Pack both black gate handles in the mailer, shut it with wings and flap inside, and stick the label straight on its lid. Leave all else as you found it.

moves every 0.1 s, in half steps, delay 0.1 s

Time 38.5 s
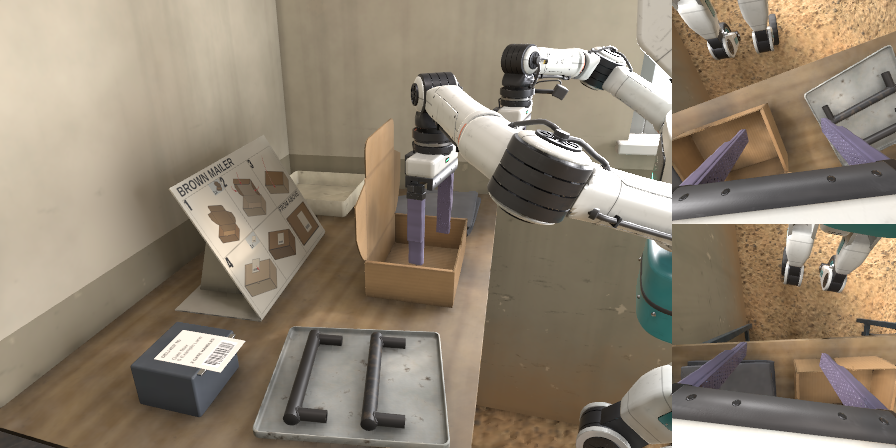C523 R593594517500600500450500413128e656538557 L536598448500600500450500413128e551543376

hold
R500496500 L500496500
R500484500e500484500 L500484500e500484500
R500466500e500466500 L500466500e500466500
R500454500e500456500 L500454500e500456500
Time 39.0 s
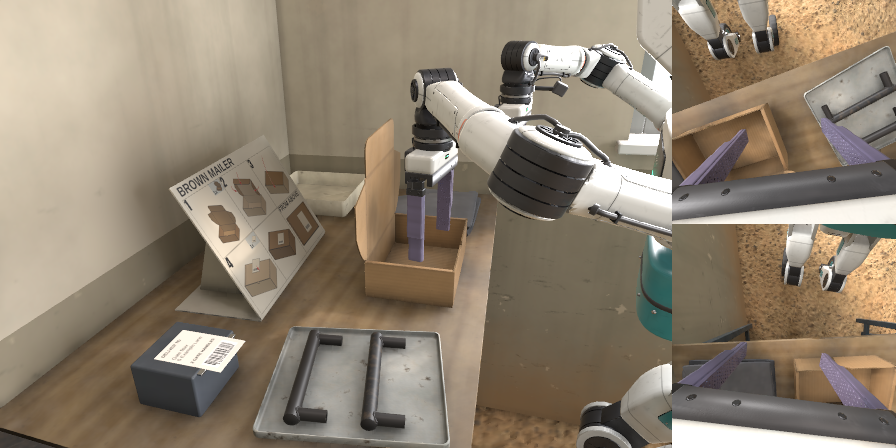C523 R593591517500600500450500413128e656536557 L536596448500600500450500413128e551542376

R500446500e500454497 L500446500e501454501
R500454500e500458500 L500454500e501458501
R500460500e500460500 L500460500e500460500
R500462500e500460500 L500462500e500460500
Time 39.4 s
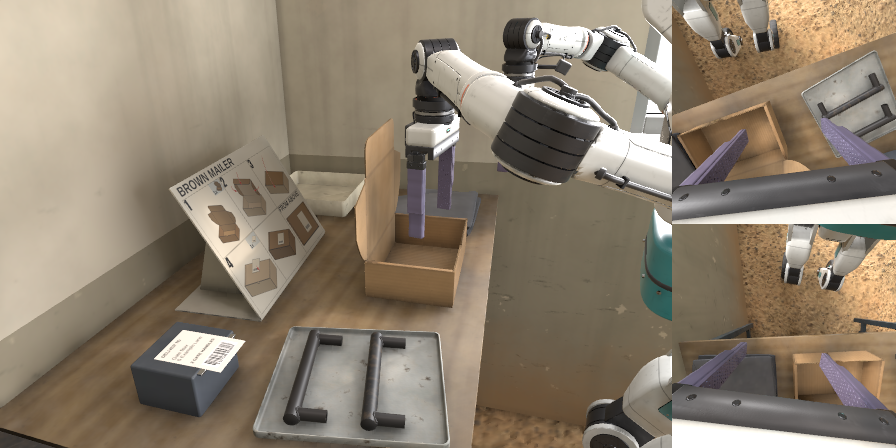C523 R593581517500600500450500413128e656527556 L536585448500600500450500413128e551532376

R500462500e500460500 L500462500e500460500
R500460500e500460500 L500462500e500460500
R500464500e500462500 L500466500e499462499
R500476500e500468503 L500476500e499468499
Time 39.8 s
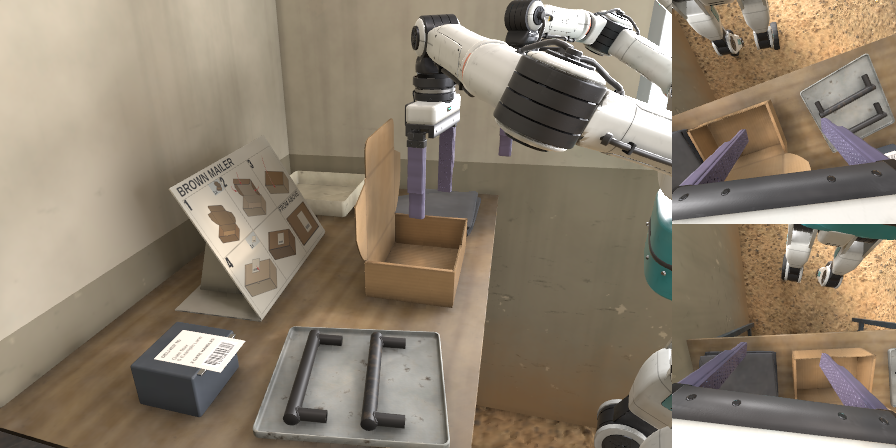C523 R593571517500600500450500413128e656516556 L536576449500600500450500413128e551521376

hold
hold
hold
hold
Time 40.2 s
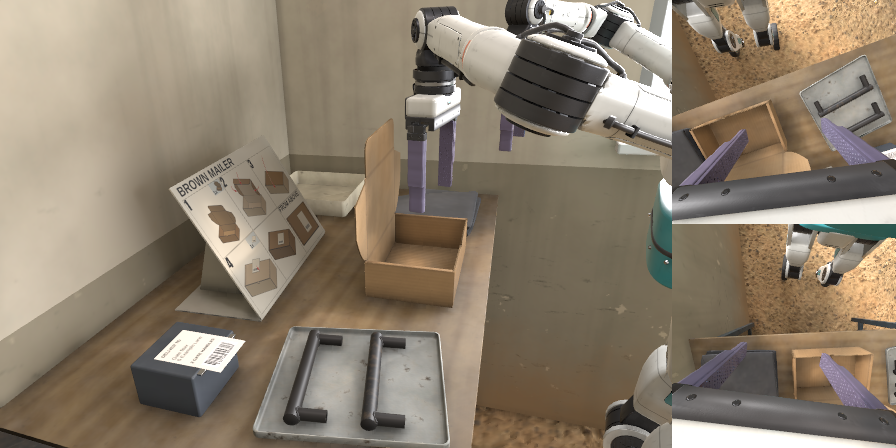C523 R593570517500600500450500413128e656514557 L536575448500600500450500413128e551519376

hold
B501500503
B505500516
B511500534
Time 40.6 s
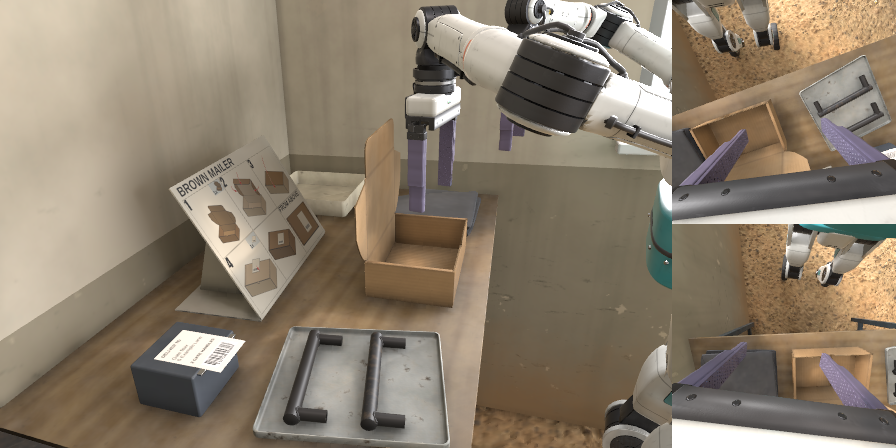C523 R592570516500600500451500413128e655514557 L536574448500600500451500413128e551519376

R496502499 L497502497 B516501547
R494502497 B517501548
B513500539
B507500521
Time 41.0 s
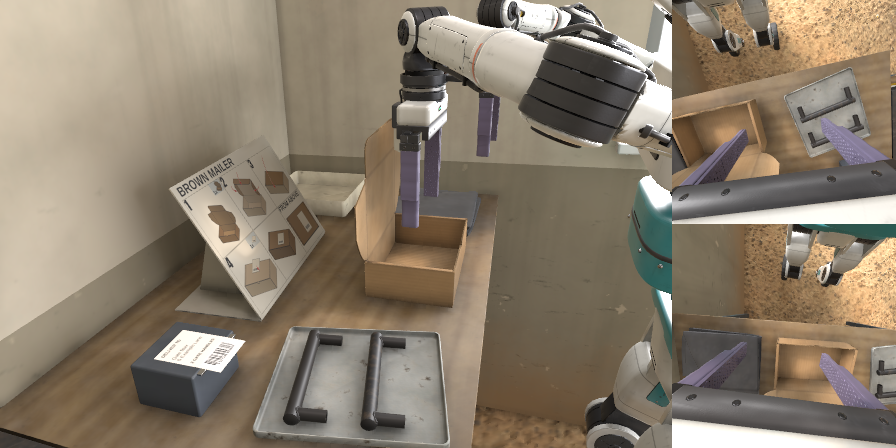C523 R575570509500600500463500407128e635514557 L529575433500600500463500407128e553519364

R506498503
L503498503
hold
hold
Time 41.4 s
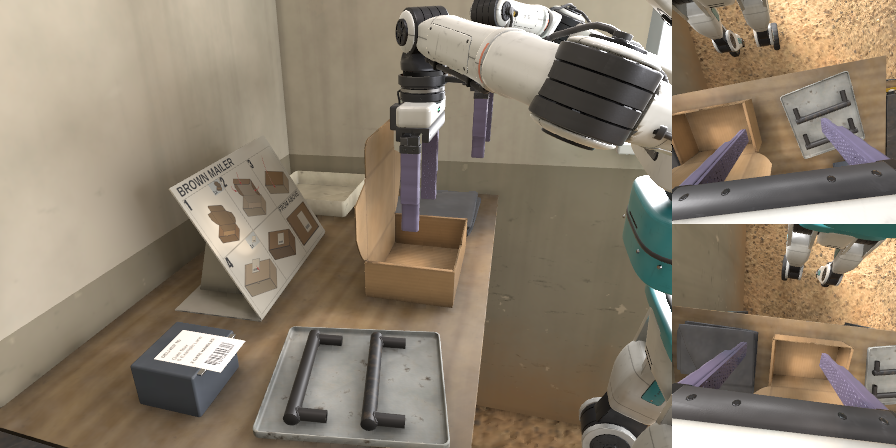C523 R573570508500600500464500407128e628514557 L529574431500600500465500406128e554519361

hold
R512498543500500500460 L478518488503474503460
R523496587500500500460 L457538476507448504460
R528496605500500500460 L445546471507438504460
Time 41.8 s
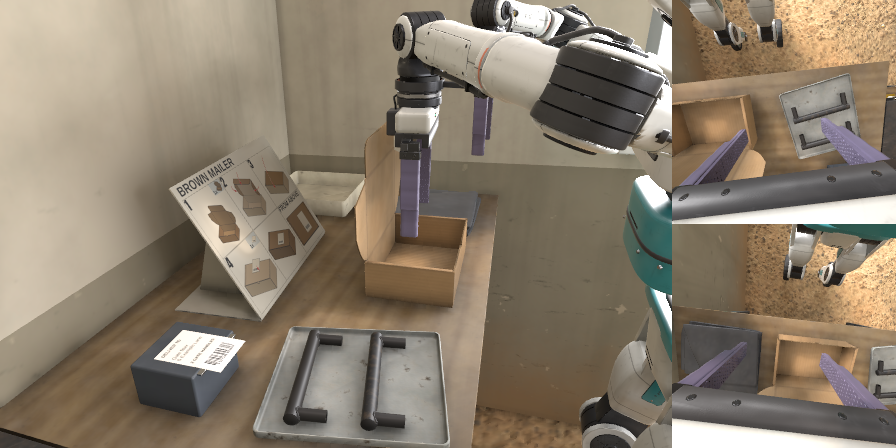C523 R576570517500600500464500407128e635516561 L524579428498600502483502401128e555521359

R527494604e565520535 L445544471507438504500
R528494602501500499460e561516529 L446546470509438505460
R527494595501500499460e555516523 L445546468509438505460
R515498560501500499460 L444546470507438507460
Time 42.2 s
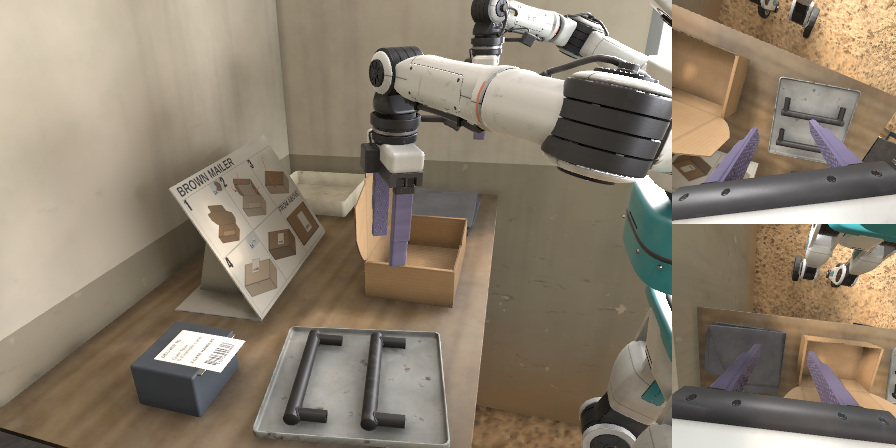C523 R581569536500600499465499406071e645520567 L514587423494600506524507403088e555525355

R505500521503500500479 L442546468507440507460
L442548466509440505467
L440550464509438505500e498514496
R499500499500500500500 L439550466506438505500
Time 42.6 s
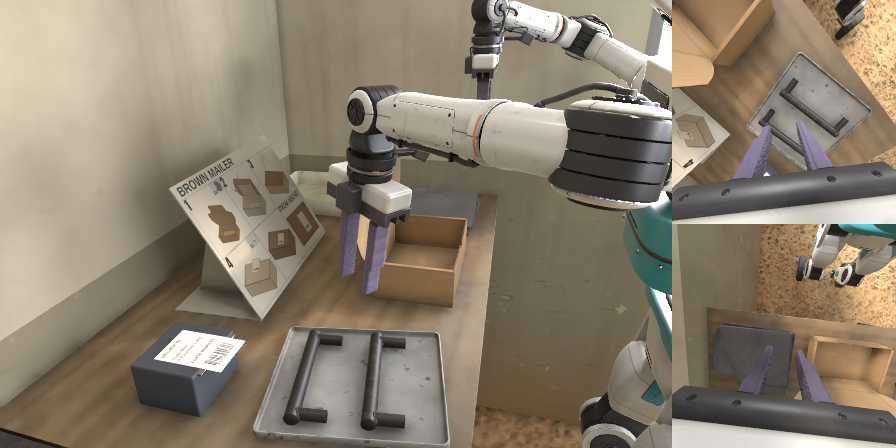C523 R582568541500600500465500407039e649521569 L501598416487599507565514425045e555530351

L438550467507438507500
L439554466509440505500
L441560467509442505500
L451574479506450505500
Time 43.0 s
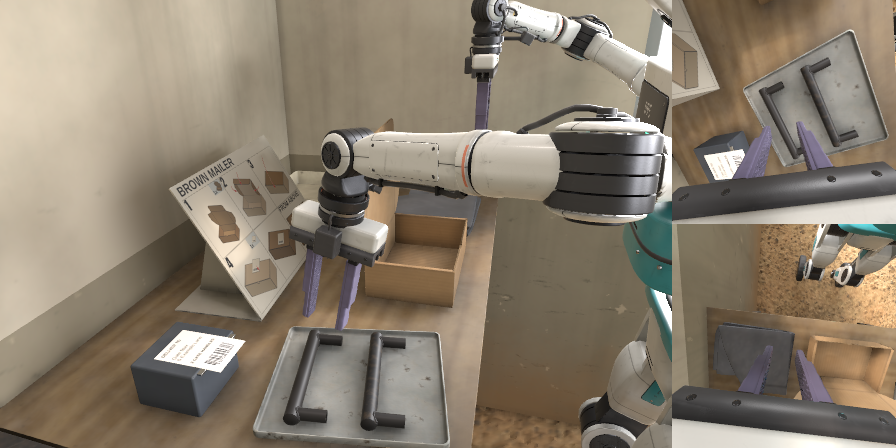C523 R582568541500600500465500407039e649521569 L486611407481598505593520469045e554536353

L467580491504460504500
L484554499502478504500
hold
hold
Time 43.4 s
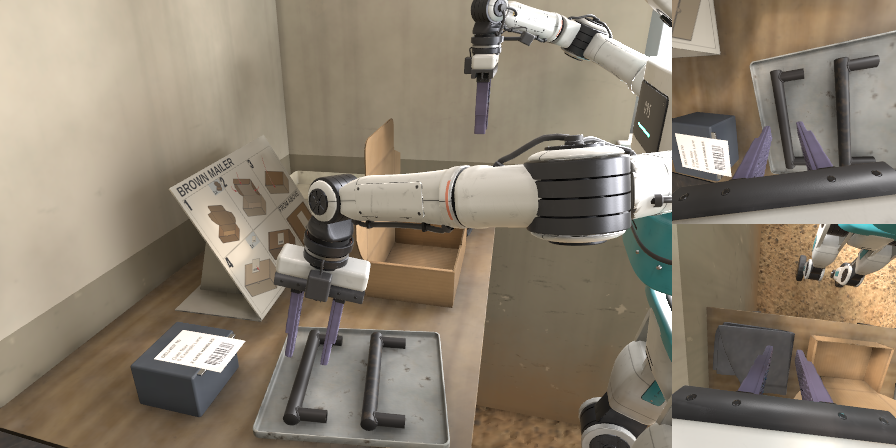C523 R582568541500600500465500407039e649521569 L481623406478597503597522487045e552541356

L500498500
L497504500
L494520500
L493536502
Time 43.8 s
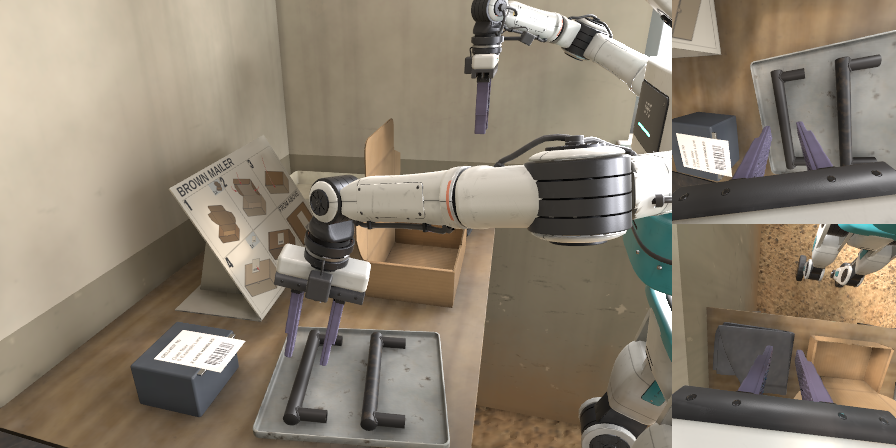C523 R582568541500600500465500407039e649521569 L481623406477597503596523487045e552541356

L490544502
L489540500
L494526500
hold
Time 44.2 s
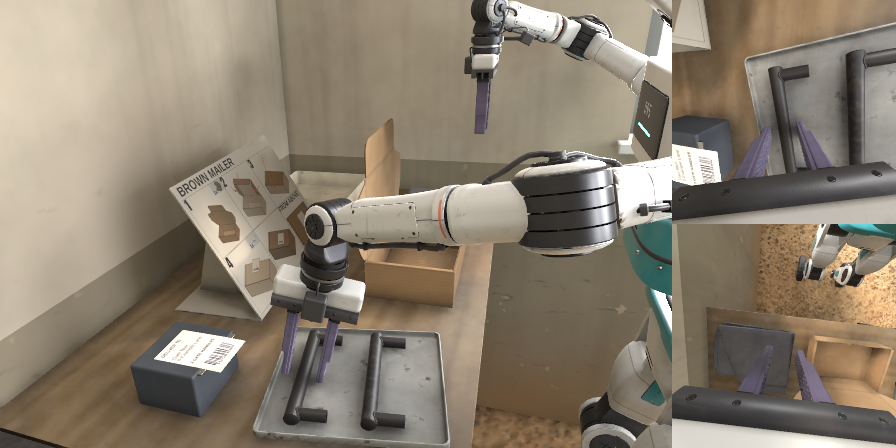C523 R582568541500600500465500407039e649521569 L479632406478597503597523487045e550545359

hold
L500504500500500500460
L500504500500500500460
L500504500500500500460
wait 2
